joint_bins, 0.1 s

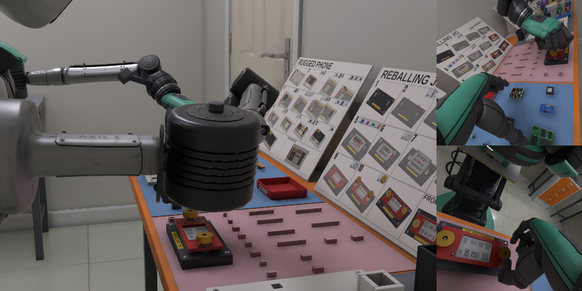R joints 105 8 -82 78 122 -97 -90, 436 80 48, 0 1 -100, -96 29 1, 17, tips 17 24 106, 17 69 107, 7 43 75, -10 40 66, -21 39 59. L joints 114 97 -92 111 132 -60 -44, 479 321 90, 0 -30 -96, -63 75 -23, 96, tips 15 12 123, 21 -106 124, 4 -106 125, -13 -107 122, -28 -104 102. Torso joints 100. Base. Camera 276 -734 335, 24 95 -21, 97 -25 0

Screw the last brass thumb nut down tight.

134 121 117 121 132 122 105 47 128 128 128 128 128 128 128 128 128 128 128 128 128 128 128 128 128 128 128 128 128 129 255 128 128 128 128 128 128 128 128 128 128 128 128 128 128 128 128 128 128 128
